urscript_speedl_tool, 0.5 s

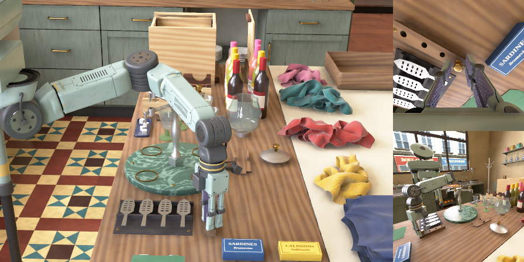R 48 815 1243, 0 100 0, 49 0 -87, 30. Base. Camera 858, 1 42 91, 100 -2 0

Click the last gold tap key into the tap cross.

speedl(in_tool([0.001, -0.001, 0.001, 0.00, 0.00, 0.00]), a=5)
rq_move(254)
set_base([0.000, 0.000, 0.000])
